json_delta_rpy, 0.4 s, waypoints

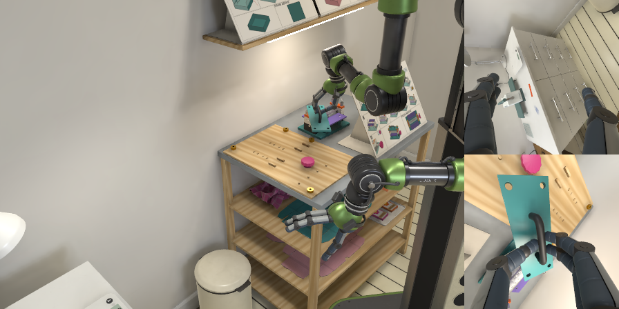R 180 -567 182, 45 -12 -88, 88 -8 46, 7, tips 0 -12 145, 12 12 146, -12 12 146. L 416 191 198, 76 -7 -65, -64 6 -76, 126, tips 0 75 145, 12 -74 147, -12 -74 147. Base. Camera 657 1027 996, -6 -85 -52, -99 10 -6

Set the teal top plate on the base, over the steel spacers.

{"right": {"position": {"x": -39.5, "y": -96.6, "z": 10.2}, "rotation": {"roll": -0.5, "pitch": -1.2, "yaw": -27.8}, "grip": 0.00, "thumb": {"thumb_x": 0.0, "thumb_y": 9.2, "thumb_z": -4.0}, "index": {"index_x": 0.0, "index_y": -7.2, "index_z": -2.7}, "middle": {"middle_x": 0.0, "middle_y": -7.2, "middle_z": -2.8}}, "left": {"position": {"x": -0.1, "y": 0.0, "z": 0.0}, "rotation": {"roll": 0.0, "pitch": 0.1, "yaw": 0.0}, "index": {"index_x": 0.0, "index_y": -0.1, "index_z": 0.0}, "middle": {"middle_x": 0.0, "middle_y": -0.1, "middle_z": 0.0}}, "base": {"forward": 0.1, "left": 0.0, "turn_left": 0.0}}
